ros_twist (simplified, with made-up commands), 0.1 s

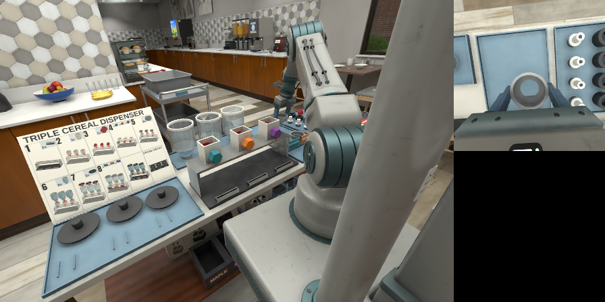R 644 -368 92, 21 2 -98, 8 -100 -1, 72. Base. Camera -144 337 502, 78 -37 -50, -46 -88 -7

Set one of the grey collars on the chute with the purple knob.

twist: {linear: {x: -0.073, y: 0.089, z: 0.164}, angular: {x: 0.00, y: 0.00, z: 0.00}}
gripper: {position: 0.064}
cmd_vel: {linear: {x: 0.000, y: 0.000}, angular: {z: 0.00}}
